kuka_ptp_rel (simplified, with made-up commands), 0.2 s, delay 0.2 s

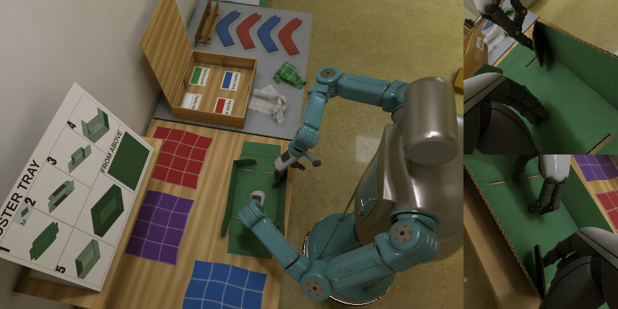R joints 80 27 -85 115 56 -84 60, 421 -46 68, -27 -14 -95, 85 43 -30, 67, tips 15 -12 123, 16 96 126, 6 44 75. L joints 47 24 -36 88 69 -82 -51, 507 110 17, 1 0 -100, -8 100 0, 58, tips 16 -10 125, 21 -82 125, 4 -84 125. Torso joints 250. Base. Camera 467 628 1256, 13 -50 -85, -97 -25 0

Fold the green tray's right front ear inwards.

R: GRIP(66.0)
L: GRIP(57.1)
L: SET_thumb({thumb_x -1.1, thumb_y 0.1, thumb_z 0.3})
L: SET_index({index_x -1.0, index_y -0.6, index_z -0.1})
L: SET_middle({middle_x -1.3, middle_y 1.0, middle_z 0.0})
